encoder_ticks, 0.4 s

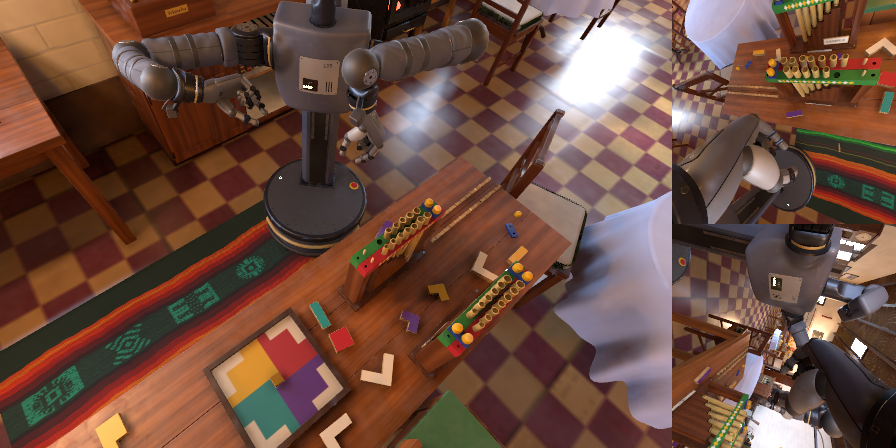R joints 99 60 -76 102 -18 76 46, 418 -122 1121, 31 84 -44, -93 35 2, 14, tips 15 27 124, 15 67 125, 6 43 74, -10 40 66, -21 39 60. L joints 134 25 -112 87 122 -101 142, 488 115 1092, 0 -43 -90, -3 -90 43, 17, tips 15 -25 124, 15 -69 126, 6 -43 74, -10 -40 66, -22 -39 60. Torso joints 571. Base. Camera 1093 72 1730, -53 3 -84, -7 99 8
3169,2735,1182,3207,1839,2913,2568,14,15,27,124,15,67,125,6,43,74,-10,40,66,-21,39,60,3576,2338,775,3041,3437,894,3666,17,15,-25,124,15,-69,126,6,-43,74,-10,-40,66,-22,-39,60,571,0,0,2048

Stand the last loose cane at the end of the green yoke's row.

3169,2735,1182,3207,1839,2913,2568,14,15,26,124,15,67,125,6,44,74,-10,40,66,-21,39,59,3569,2318,787,3031,3437,896,3653,17,15,-25,124,15,-69,126,6,-43,74,-10,-40,66,-22,-39,60,571,0,0,2048
